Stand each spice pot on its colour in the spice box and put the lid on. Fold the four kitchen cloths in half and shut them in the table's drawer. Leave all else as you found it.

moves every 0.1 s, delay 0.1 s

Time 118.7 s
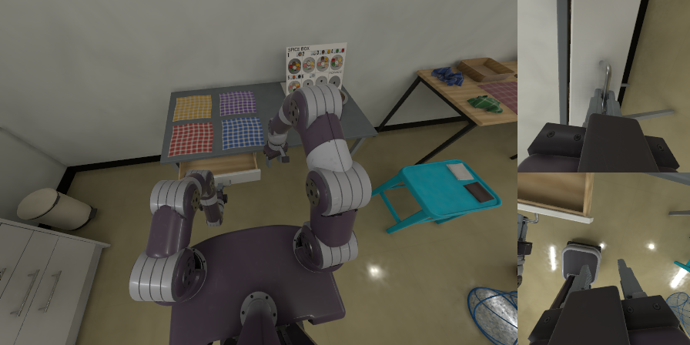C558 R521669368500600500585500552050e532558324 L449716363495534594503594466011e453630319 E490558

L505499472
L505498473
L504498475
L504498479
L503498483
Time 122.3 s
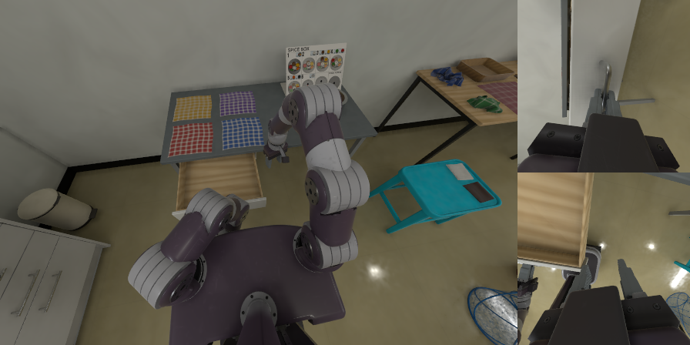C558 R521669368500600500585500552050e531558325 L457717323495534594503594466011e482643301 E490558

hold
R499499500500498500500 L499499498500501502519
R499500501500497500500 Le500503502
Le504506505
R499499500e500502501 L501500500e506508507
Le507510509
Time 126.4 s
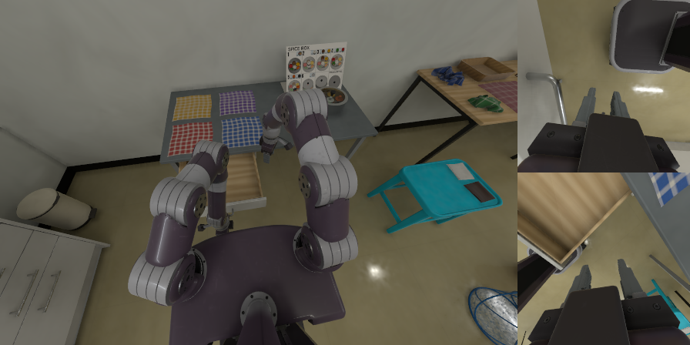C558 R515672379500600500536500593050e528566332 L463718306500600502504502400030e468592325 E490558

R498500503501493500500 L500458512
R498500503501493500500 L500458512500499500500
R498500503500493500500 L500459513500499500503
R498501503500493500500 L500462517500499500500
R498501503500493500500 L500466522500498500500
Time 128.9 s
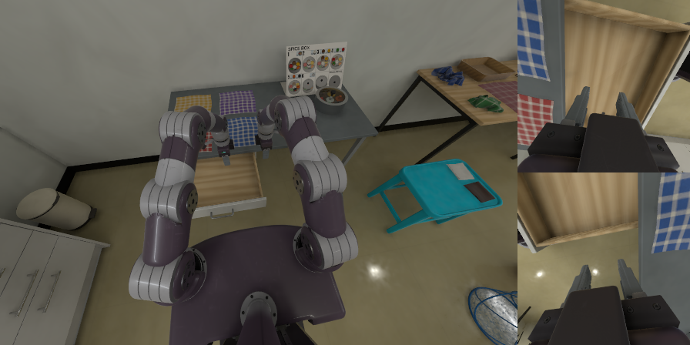C558 R511675388500600500483500599050e525573336 L463676379500600500517500401050e458575326 E490558

hold
hold
hold
R499499498
hold
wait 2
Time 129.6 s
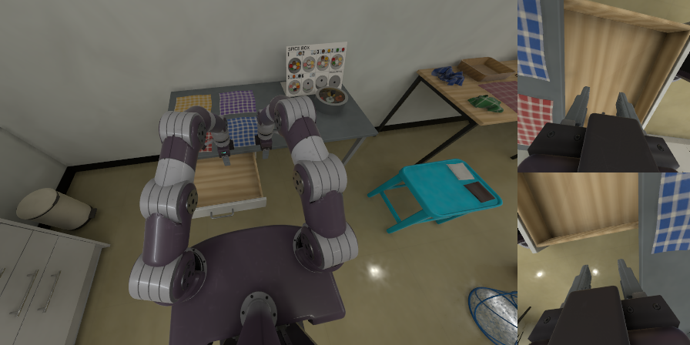C558 R510675388500600500483500599050e525573336 L463676379500600500517500401050e458575326 E490558

B503500500
B510499500
B521499500
B533498500
B543497500
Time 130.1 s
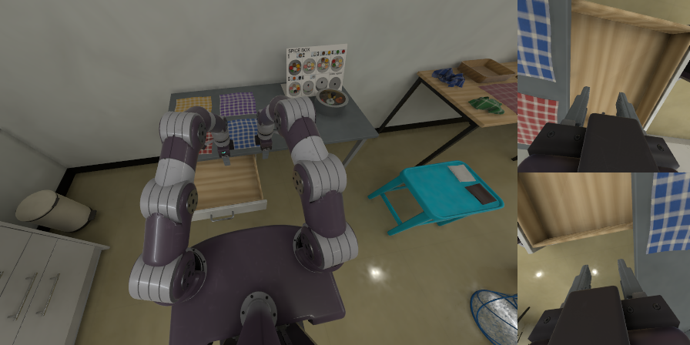C558 R510675389499600501483499599050e525574339 L463675381500600500517500401050e458575328 E490558

B550497500
B556497499
B558496499
B559496500
B557497500
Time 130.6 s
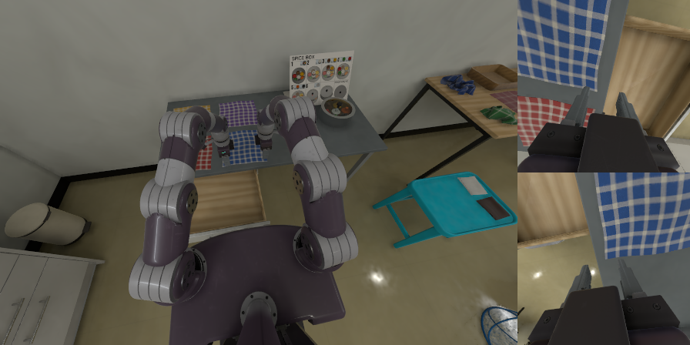C558 R510676388499600500483500599050e525573336 L463676379500600500517500401050e458575326 E490558

B554497500
B547497500
B538498500
B528498500
B517499500
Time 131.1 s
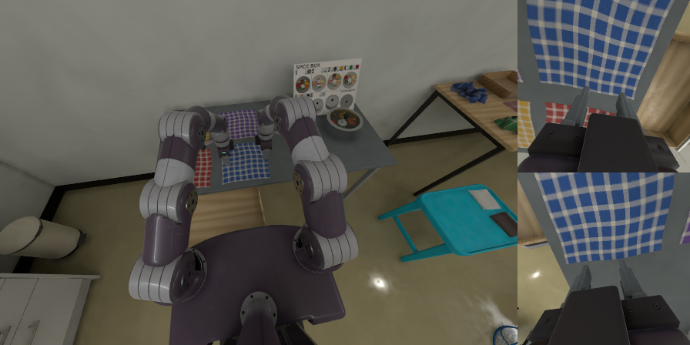C558 R510676387500600500483500599050e525573335 L463676378500600500517500401050e458574324 E490558

hold
hold
hold
hold
hold
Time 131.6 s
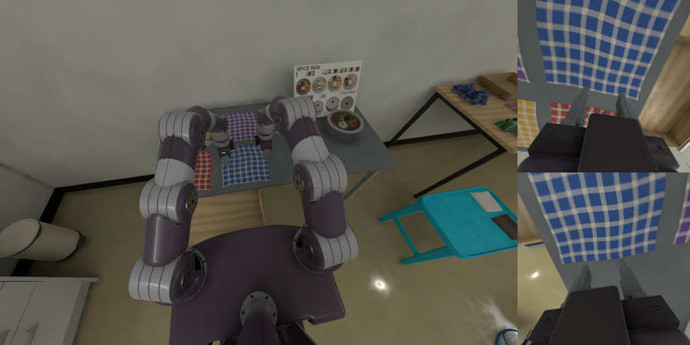C558 R510675388499600500483499599050e525573337 L463675380500600500517500401050e458575326 E490558

hold
hold
hold
R499503499 L500503500
R498509500 L499507502
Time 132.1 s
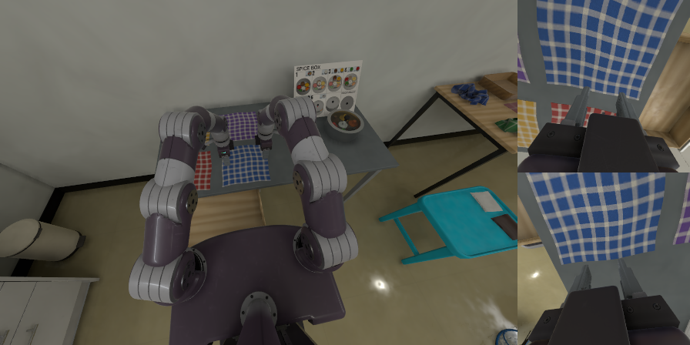C558 R510676388499600500483500599050e525574337 L463676380500600500517500401050e458576326 E490558

R497515500 L499513504
R496518500 L499515505
R495520500 L499518504
R495521500 L498518505
R495519500 L498517505
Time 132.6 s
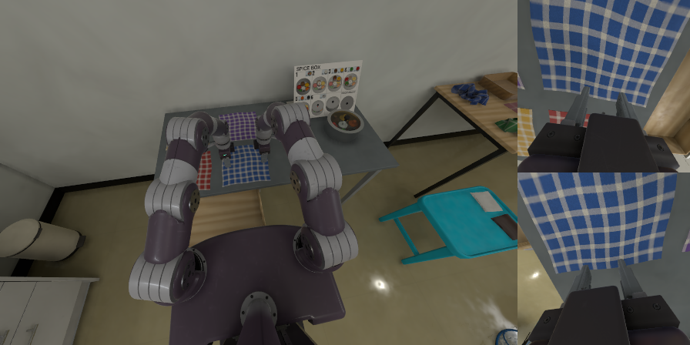C558 R508686388500600500483500599050e523581339 L462685382500600500517500401050e458584329 E490558

R496516500 L499514504
R497512500 L500510502
R498508499 L500507501
L500504500
R500500499
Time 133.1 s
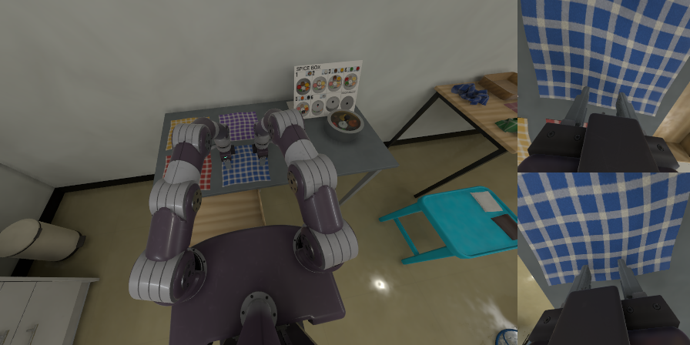C558 R507692388500600500483500599050e522586341 L462690384500600500517500401050e458589331 E490558

hold
hold
R500500499 L499500500
R500502500 L499502500
R500505500 L500506500
R500506499 L500508499
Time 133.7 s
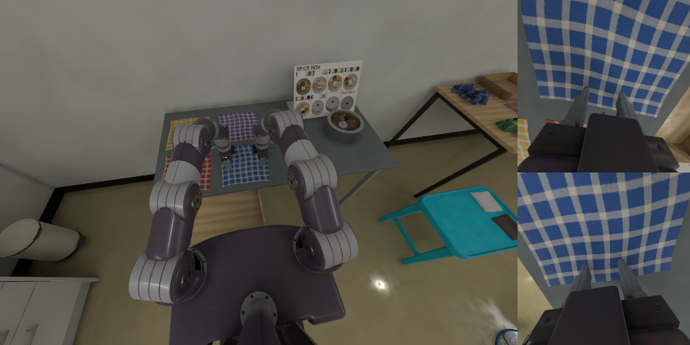C558 R507693389499600500483500599050e522587341 L462691385500600500517500401050e458591331 E490558

R500506498 L500507499
R500504499 L500506499
R500503499 L500505500
R500504499 L500505499
hold
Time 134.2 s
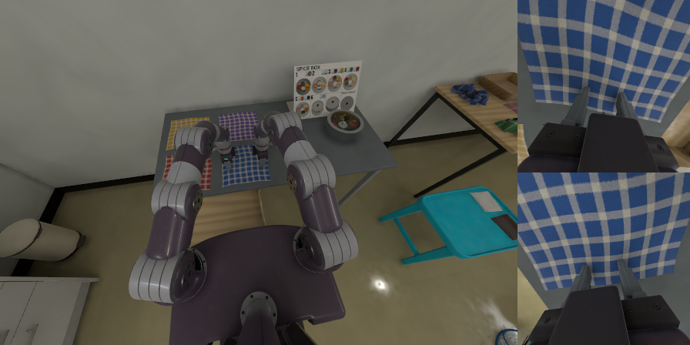C558 R507695389500600500483500598050e522589342 L462694385500600501517501401049e458593333 E490558

hold
R500503499500500500500 L500503499
R500501499500500500492 L500502499500500500493
hold
L500501499
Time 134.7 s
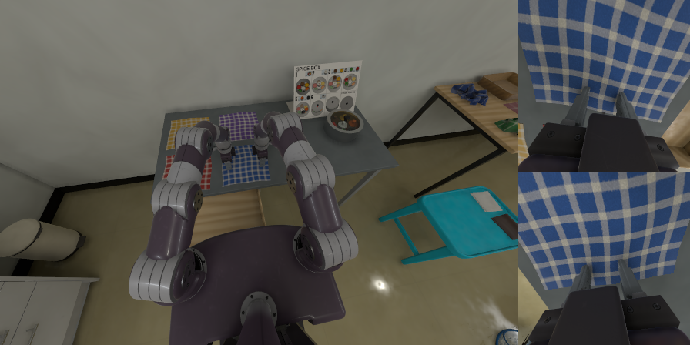C558 R507695389500600500483500598042e521589342 L462694385500600501517501402043e458593332 E490558

hold
hold
R500501500501500500497 L500501499499500500496
hold
hold
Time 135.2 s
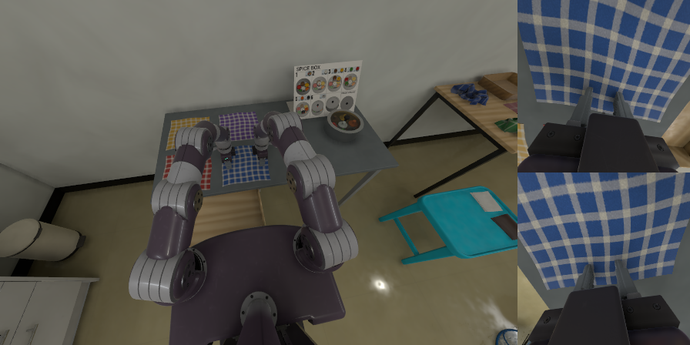C558 R507695389500600500483500598040e521589342 L462694386500600500517500402039e458593332 E490558

hold
R500501500500500501492 L500501498500500500494
hold
R500501500501500500500
hold
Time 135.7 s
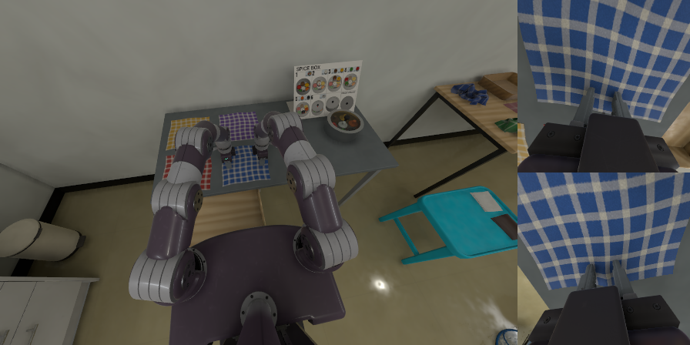C558 R507695389500600500483500599033e522589342 L462694385500600501517501402034e458593332 E490558

R500501500501500500496 L500501498500500500495
hold
hold
hold
R500501500500500500493 L500501498499500500494
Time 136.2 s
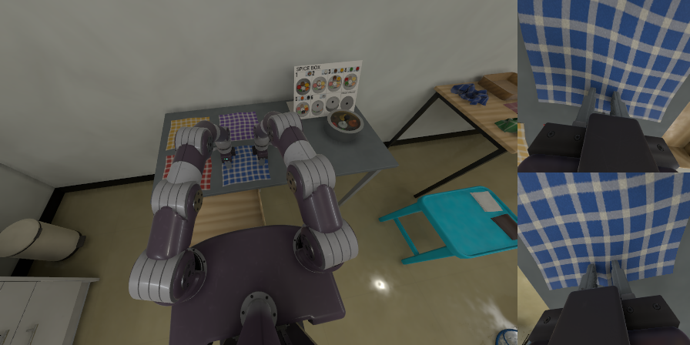C558 R507695389500600500483500599029e521589342 L462694385500600501517501402029e458593332 E490558

hold
hold
hold
R500501500501500501496 L500501498500500500495
hold
hold
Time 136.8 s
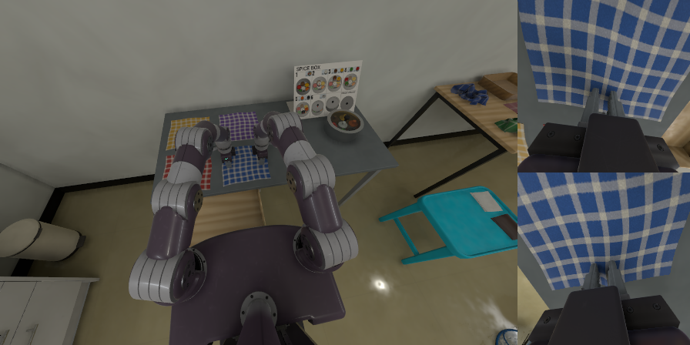C558 R507695389500600500483500599020e522589342 L462694385500600501518501402019e458593332 E490558

hold
R500501500500500500493 L500501499500500500494
hold
hold
hold
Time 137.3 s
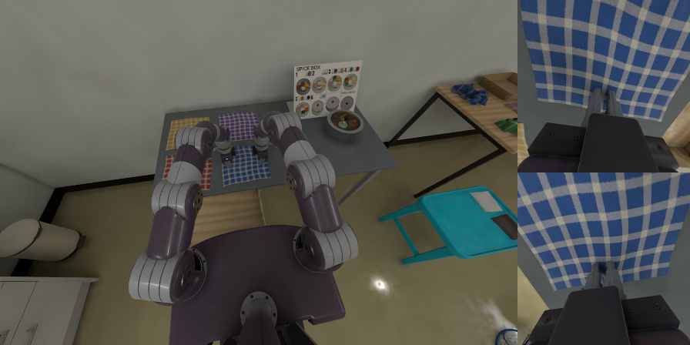C558 R507695389500600500483500599014e522589342 L462694385500600501518501402013e458593332 E490558

R500501500501500500495 L500501498499500500496
hold
hold
hold
L500501498500500500497
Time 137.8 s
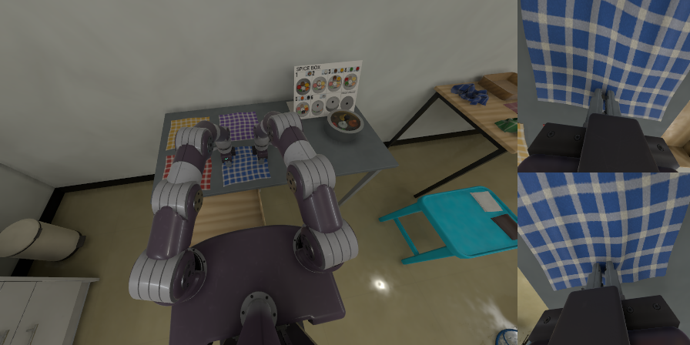C558 R507695389500600500483500598011e521589342 L462694385500600500518500402010e458593332 E490558

hold
L500501499500500500503
hold
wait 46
R500501500500500500495 L500501499500500500495
R500501500500500500495
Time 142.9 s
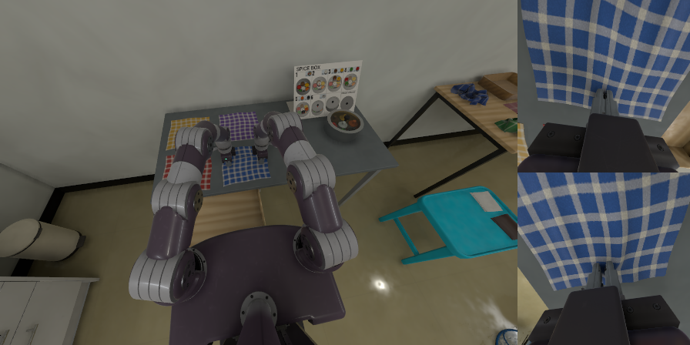C558 R507695389500600500483500598011e521589342 L462694385500600500518501402002e458593332 E490558

R500501500500500500495
hold
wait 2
L500499498500500500510
L500497498500500500535
L499493499
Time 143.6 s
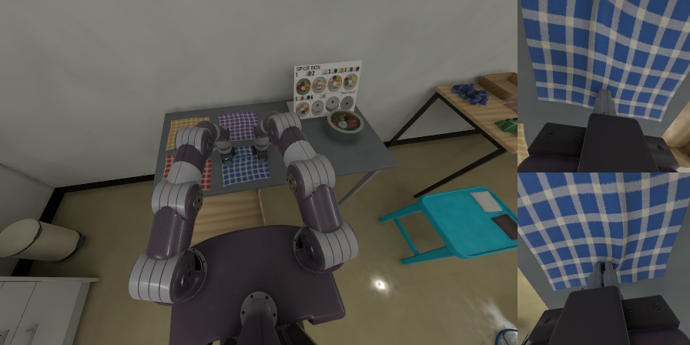C558 R506695389500600500482500598008e521589342 L462694385500600500518501402018e458592332 E490558

L500491499500500500517
L500491499
L500494499
hold
L500499499
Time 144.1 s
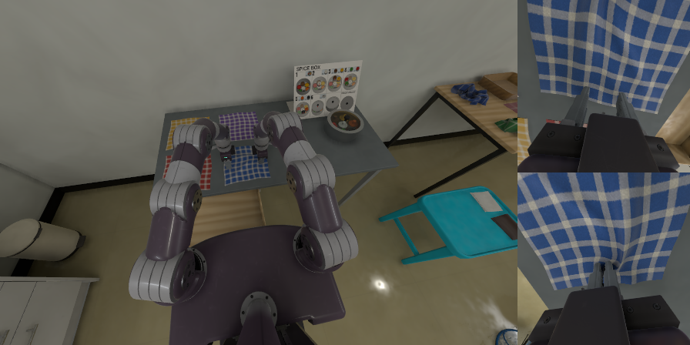C558 R507695389500600500482500598008e521589342 L462691385500600500518500402050e458590331 E490558

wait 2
L501501500
L502504500
L503507500
L503507501
L503506501
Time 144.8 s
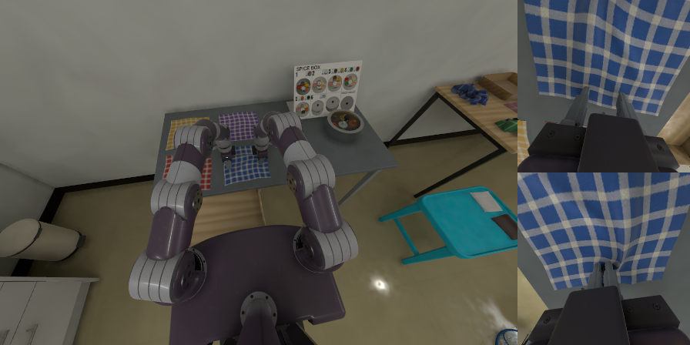C558 R506695389500600500482500598008e521589342 L463693385500600500518500402050e459592332 E490558

L503505500
hold
hold
L501502499500501499494
hold
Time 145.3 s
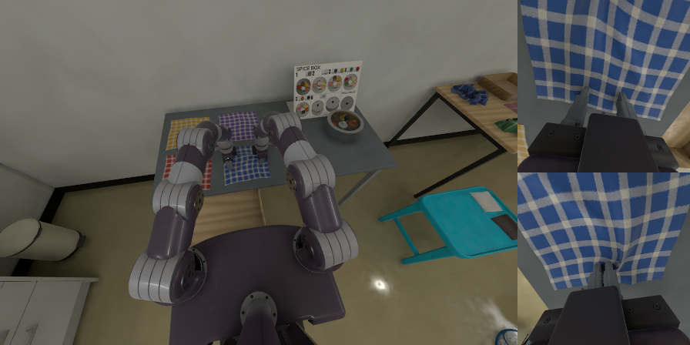C558 R507695389500600500482500598008e522589342 L463694386499600501518501402048e459593332 E490558

hold
hold
L501502499499500500495
hold
hold
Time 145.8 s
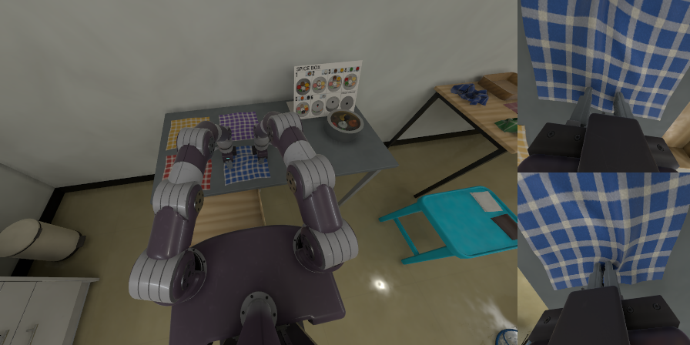C558 R507695389500600500482500598008e522589342 L463694386500600500518500402040e459594332 E490558

hold
L501502498500500499496
hold
hold
hold
L501502498499500500495
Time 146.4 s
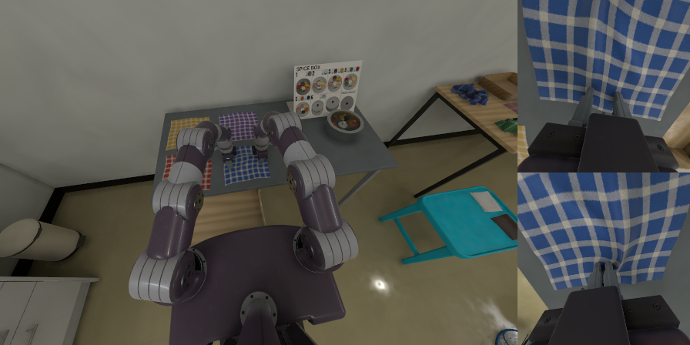C558 R507695389500600500482500598008e521589342 L463694386500600501518501402037e459593332 E490558

hold
hold
hold
L500502497500500500495
hold
hold
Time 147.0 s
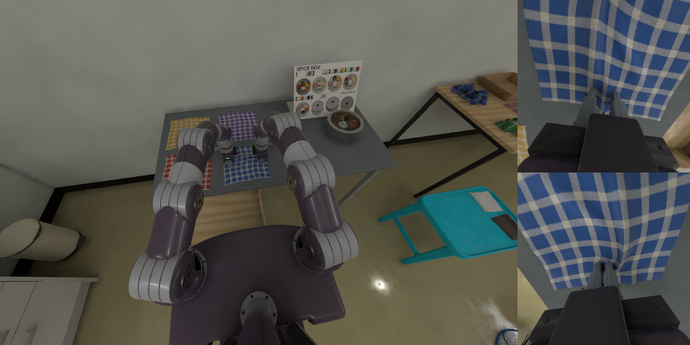C558 R506695389500600500482500598008e521589342 L463694386500600501518501402028e459593332 E490558

hold
L500502498499500499496
hold
hold
hold
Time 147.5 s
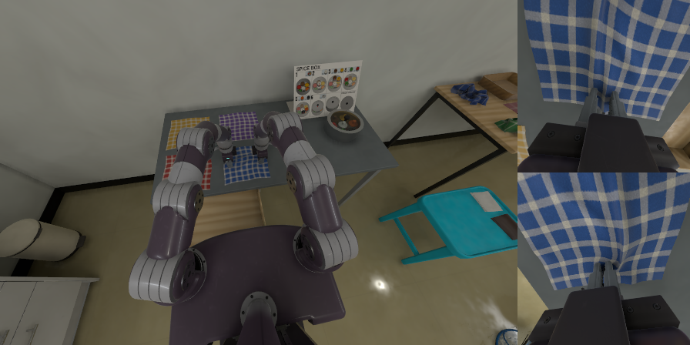C558 R506695389500600500482500598008e521589342 L463694386500600501518501402024e459593332 E490558

L500502498500500500495
hold
hold
L500502497499500500500
L500502497499500500495
hold
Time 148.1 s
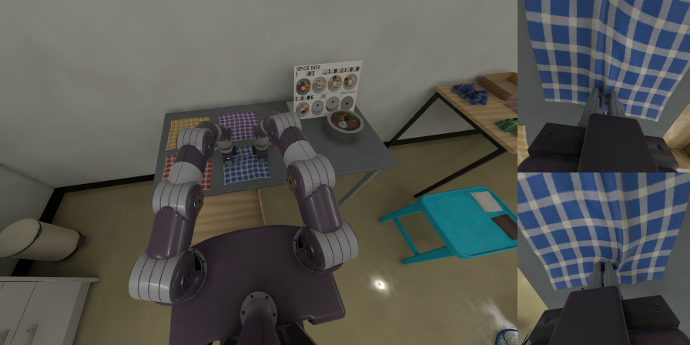C558 R506695389500600500482500598008e521589342 L463694386500600501517501402016e459593332 E490558

L500503498
hold
L500503498499500500495
hold
hold
hold
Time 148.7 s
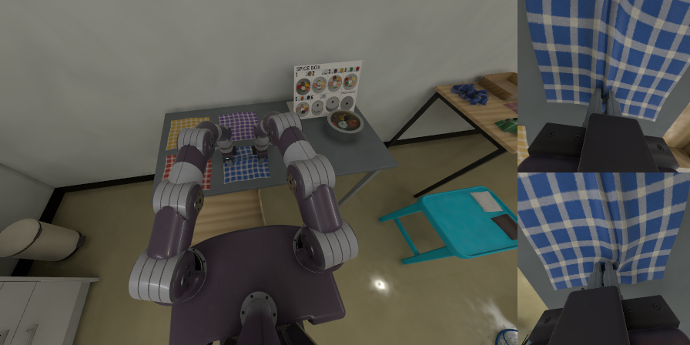C558 R506695389500600500482500598008e521589342 L463694386500600500517500402011e459594332 E490558

L500503497500500500497
hold
hold
hold
L500503497499500499497
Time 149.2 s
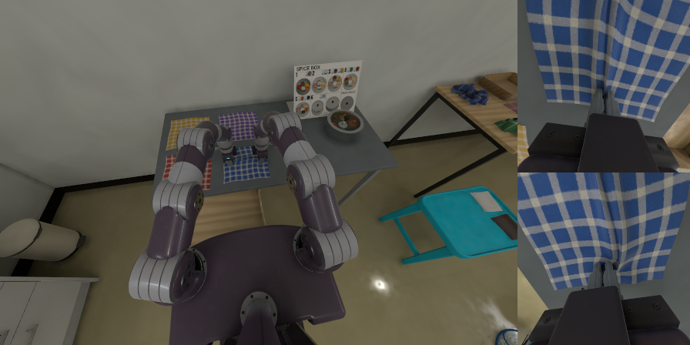C558 R506695389500600500482500598008e521589342 L463694386500600501517501402008e459593332 E490558

hold
hold
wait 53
R501496499 L500499498
R501491499 L500494497
R501485499 L499486497
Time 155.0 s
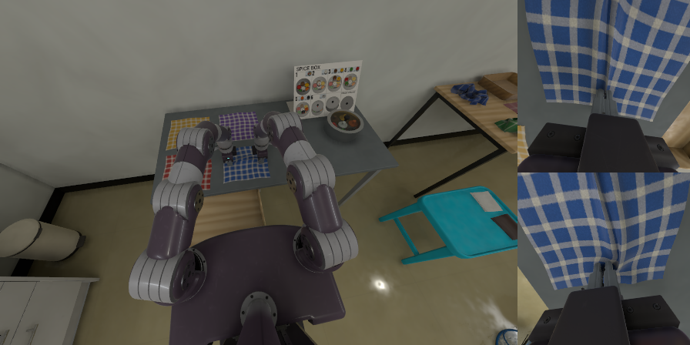C558 R507694389500600500482500598006e522588341 L463694385500600500517500402002e459592332 E490558

R501481498 L499479496
R500477497 L499476495
R500476496 L499476494
R499477495 L499477494
R499478494 L498478493
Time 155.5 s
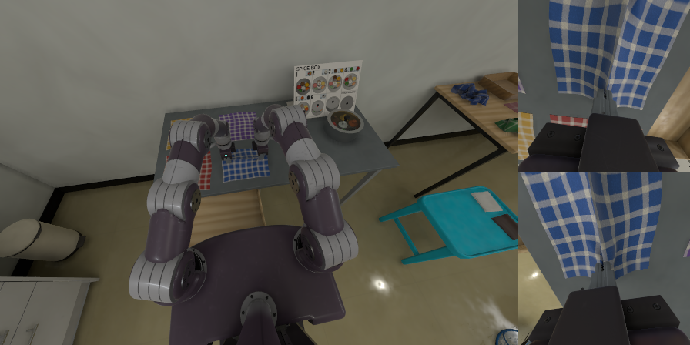C558 R507684388500600500483500598003e522579338 L463683383500600501517500402002e458582329 E490558

R499478491 L498478491
R498478490 L498478489
R497478490 L497478489
R498479490 L497478489
R498481490 L498480490
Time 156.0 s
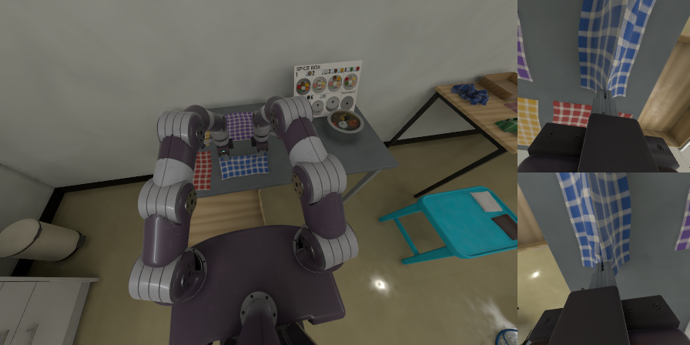C558 R506672384500600500483500598003e523569333 L462672379500600501517501402002e457571324 E490558

R498484492 L498484492
R499487494 L498488494
R499491495 L499491496
R500495497 L500495497
hold
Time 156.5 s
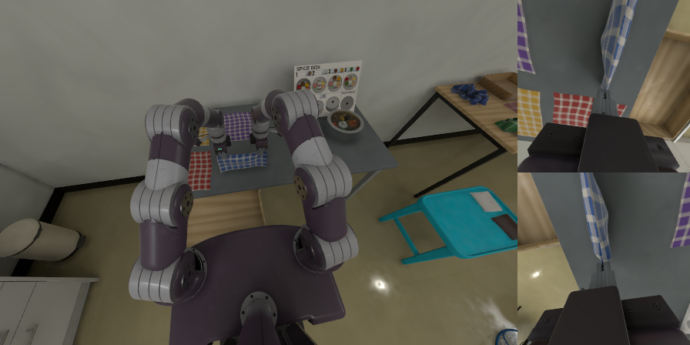C558 R505666381500600500483500598003e523565330 L461665376500600500517500402002e457566321 E490558

hold
L500499499
hold
hold
hold
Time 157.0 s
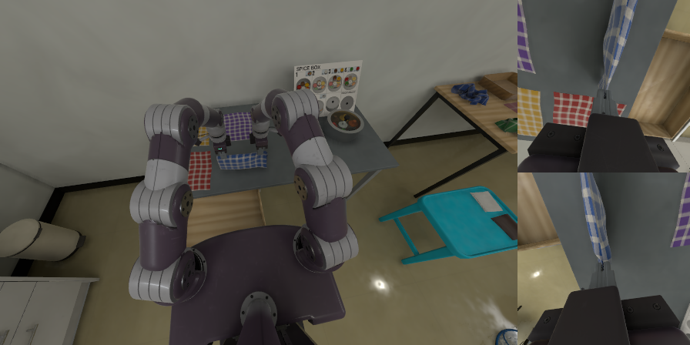C558 R505666381500600500483500598003e523565330 L461665376500600500517500402002e457566321 E490558

hold
hold
hold
hold
hold
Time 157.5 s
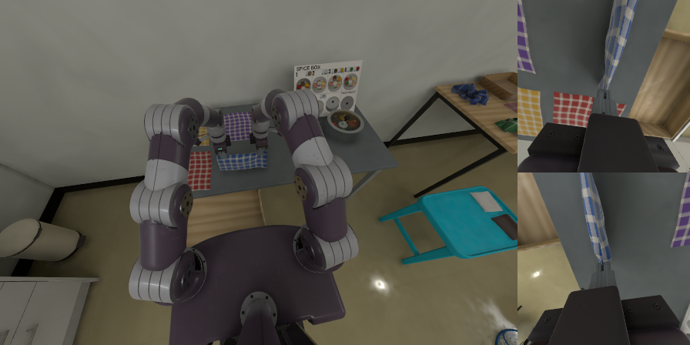C558 R505666381500600500483500598003e523565330 L461665376500600500517500402002e457566321 E490558

hold
hold
hold
hold
hold
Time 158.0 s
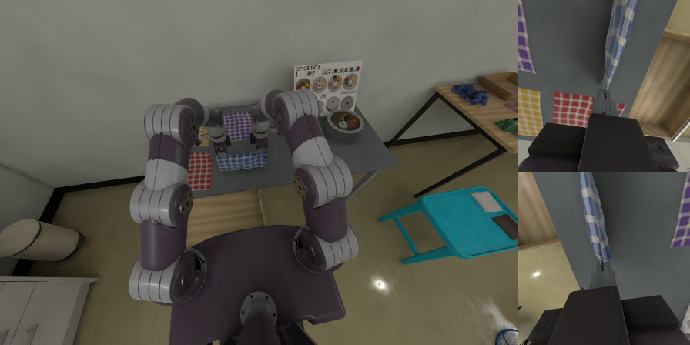C558 R505666381500600500483500598003e523565330 L461665376500600500517500402002e457566321 E490558

hold
hold
hold
R497499493 L497499493
R494499486 L494499487
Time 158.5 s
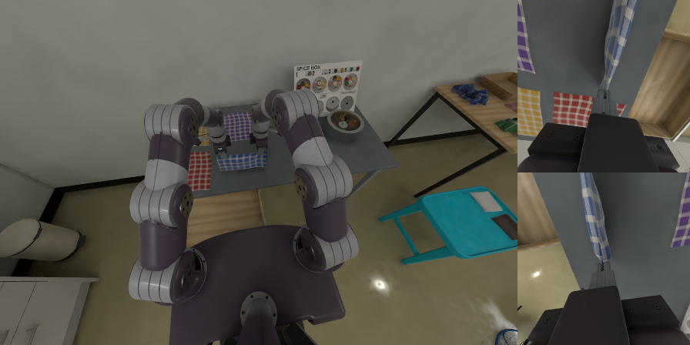C558 R505666380500600500483500598003e523564329 L461665375500600500517500402002e457566320 E490558

R491499479 L491499479
R488499473 L488498473
R486499469 L486499469
R486499468 L486499468
R486499468 L486499468
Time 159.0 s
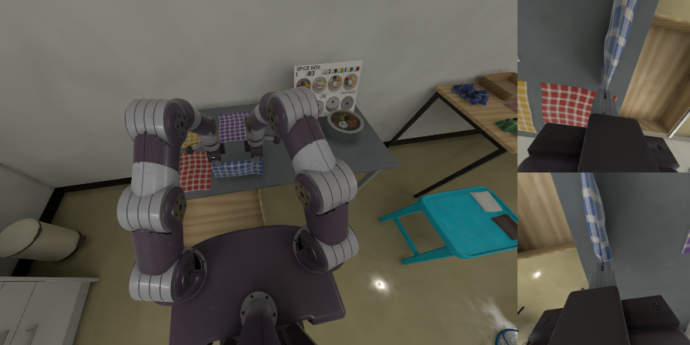C558 R499666367500600501483499598003e519559322 L455665362501600501517501402002e453558314 E490558

R486499468 L486499468
R486500468 L486499469
R486501469 L486500469
R488505471 L488505471
R490511474 L490511473
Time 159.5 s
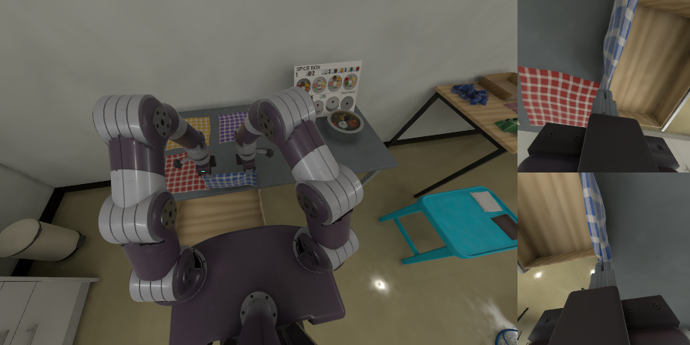C558 R491667351501600501483499598003e515555315 L448666346501600501517501402002e449552308 E490558

R493519477 L493519477
R496525480 L496524480
R497528481 L497527481
R497528481 L496528482
R498529484 L497529484
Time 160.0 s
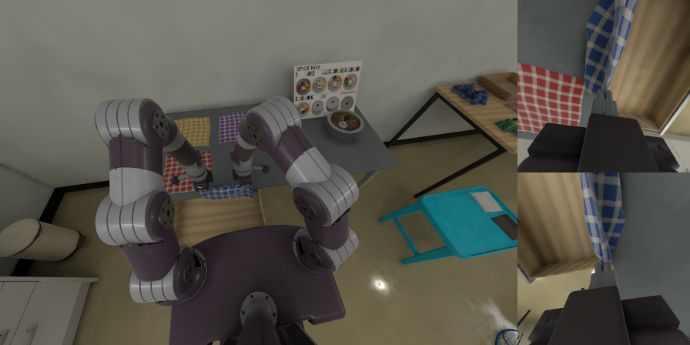C558 R488680340501600500482500598003e509561315 L445679336500600500517500402002e447557311 E490558

R499529488 L499529487
R500527493 L500527492
R501524496 L501523496
R501519497 L501518497
R501513497 L501513498
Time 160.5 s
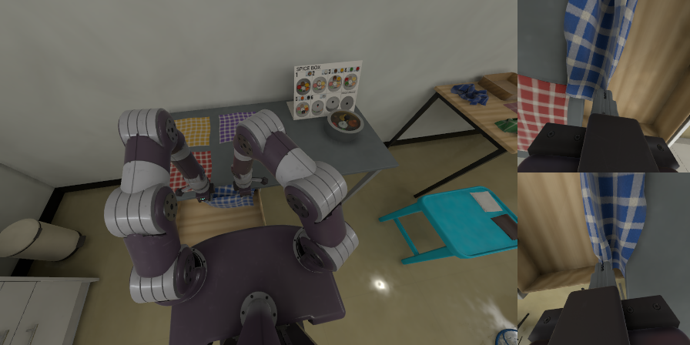C558 R488694337501600500482500598003e504571318 L444693332500600500517500402002e446568318 E490558

R501508496 L501508495
R501505494 L501504493
R502504490e499502498 L502504490e500503505
R503504488e497502498 L503505488e500502504
R503506486 L503506486
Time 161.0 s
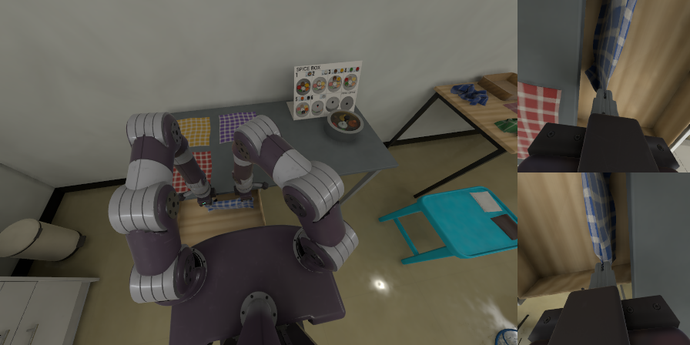C558 R489698334500600500483500598003e502574318 L445698328500600500517500402002e446572320 E490558

R503507485 L503506485
R503507485 L503507485
R503508485 L503508485
R503509486 L503509486
R503510487 L503510487
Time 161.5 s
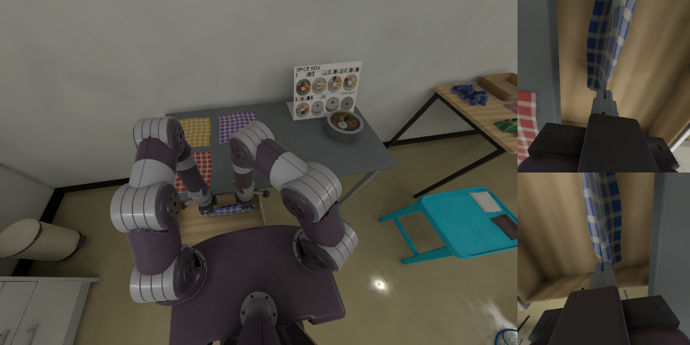C558 R490703326500600500482500598003e499577316 L446702321500600500517500402002e446576322 E490558

R503511488 L502510487
R503511487e491509501 L502510488e500506501
R503511487 L503510487
R503510487 L503510487
R503510488 L502510487
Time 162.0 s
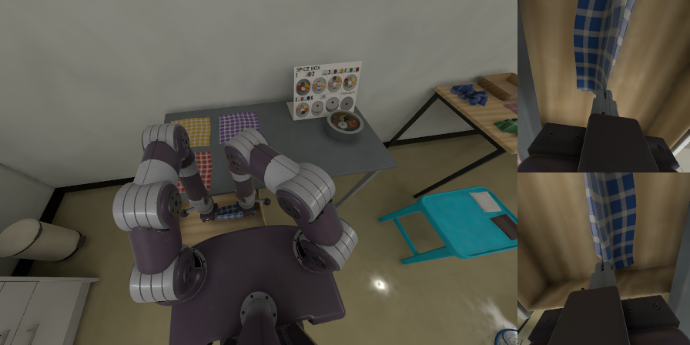C558 R491709320500600500482500598003e496582315 L447708315500600500517500402002e447582323 E490558

R503511487 L502511487
R503511487 L503511487
R503510487 L503510487
R503510488 L503510488
R503511487 L503510487
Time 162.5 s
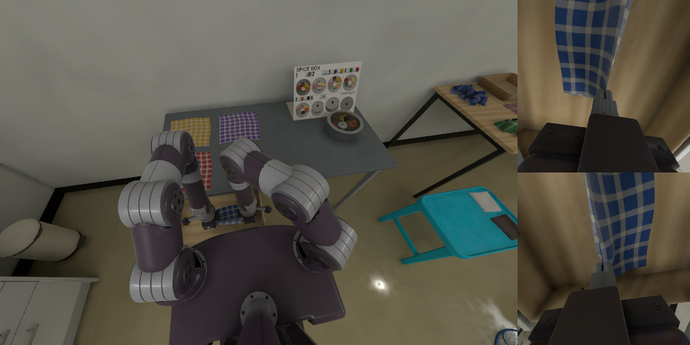C558 R492715314500600500483500598003e492588313 L448714309500600500517500402002e448589324 E490558

R502511487 L502510487
R502511488 L502510487
R503509489 L502509489
R503507490 L502508490
R502505493 L502506492
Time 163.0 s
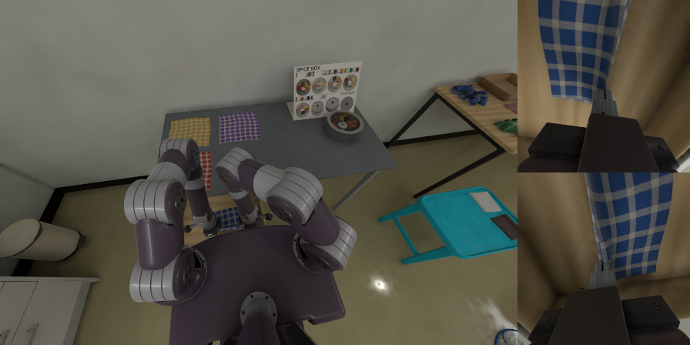C558 R493720308500600500482500598003e489593310 L449720303500600500517500402002e449597325 E490558

R501504495 L502503495
R501502497 L501501497
R501501498
hold
hold
hold
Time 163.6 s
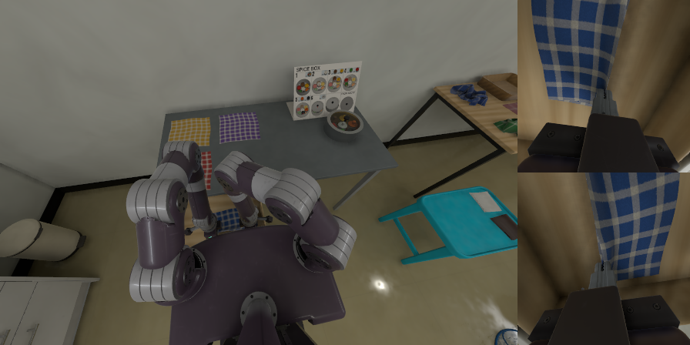C558 R493721307500600500482500598003e489595310 L450721302500600500517500402002e449598325 E490558

R502500497500500500506 L501499496500500500506
R502500494500500500512 L501500493500500500513
R502500493 L502500492
R502500493500500500508 L502500493500500500507
R502500493 L502499494
R501500493500500501507 L502499494500500500507
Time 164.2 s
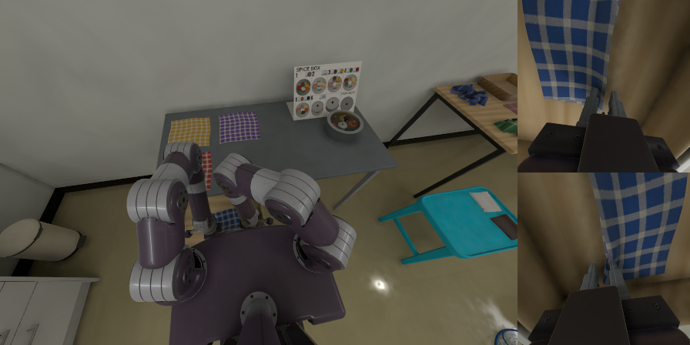C558 R494722304500600500482500598023e488595308 L450721299500600500517500402022e450600325 E490558

R501499493 L502499493
R502498493500500500500 L501499493
R501494495 L501494495
R501488497 L501488497
R501481497 L501481497
